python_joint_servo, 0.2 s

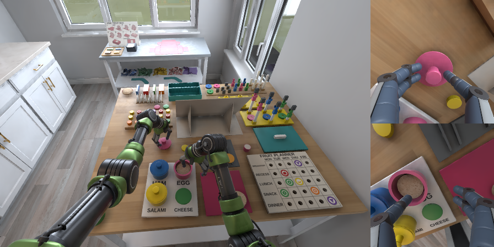R joints -12 12 105 -149 90 -46, 540 -64 958, 0 0 -100, -41 -91 0, 82, tips 0 -49 146, 12 49 147, -12 49 147. L joints -6 48 36 32 -57 125, 764 97 901, 0 0 -100, 64 -77 0, 43, tips 0 31 145, 12 -29 147, -12 -30 147. Torso joints 683. Base. Camera 117 -3 1691, 70 -3 -71, -5 -100 0
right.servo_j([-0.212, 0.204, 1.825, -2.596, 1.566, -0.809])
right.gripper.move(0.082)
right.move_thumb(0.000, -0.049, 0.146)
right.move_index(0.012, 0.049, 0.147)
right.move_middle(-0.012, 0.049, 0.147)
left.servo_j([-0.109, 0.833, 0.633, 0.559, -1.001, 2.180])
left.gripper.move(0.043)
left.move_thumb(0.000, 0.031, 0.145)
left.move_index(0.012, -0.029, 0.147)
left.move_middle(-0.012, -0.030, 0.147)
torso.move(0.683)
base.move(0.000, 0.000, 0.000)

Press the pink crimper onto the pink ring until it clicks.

right.servo_j([-0.113, 0.093, 1.969, -2.590, 1.600, -0.799])
right.gripper.move(0.083)
right.move_thumb(0.000, -0.050, 0.145)
right.move_index(0.012, 0.049, 0.146)
right.move_middle(-0.012, 0.049, 0.146)
left.servo_j([-0.109, 0.837, 0.611, 0.566, -0.983, 2.166])
left.gripper.move(0.019)
left.move_thumb(0.000, 0.019, 0.145)
left.move_index(0.012, -0.017, 0.147)
left.move_middle(-0.012, -0.018, 0.147)
